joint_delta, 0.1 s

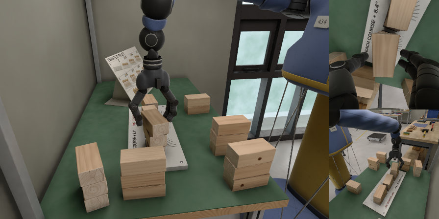R joints 104 25 -114 97 -70 10 -24, 792 -83 148, 0 1 -100, -99 -10 0, 84, tips 0 -54 177, 15 52 178, -15 52 178. Torso joints 645. Base. Camera 961 539 486, -29 -86 -43, -95 32 0

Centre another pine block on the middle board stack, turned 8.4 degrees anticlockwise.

R515497503503481516492501t500500500i500502500m500500500
